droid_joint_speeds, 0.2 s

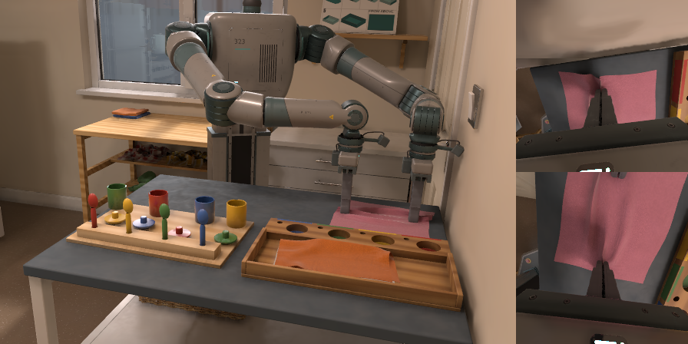R joints 71 -5 -84 69 69 -90 11, 610 140 14, 1 0 -100, 88 -48 0, 2. L joints 62 35 -62 76 65 -94 96, 699 296 13, 0 0 -100, 88 -48 0, 2. Torso joints 767. Base. Camera 1738 -414 505, -92 25 -30, 25 97 3

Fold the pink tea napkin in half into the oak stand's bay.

[0.09, 0.02, 0.07, 0.12, 0.06, -0.12, 0.07, 1.00, 0.08, 0.03, 0.04, 0.11, 0.05, -0.13, 0.06, 1.00, 0.001, 0.000, 0.000, 0.00]
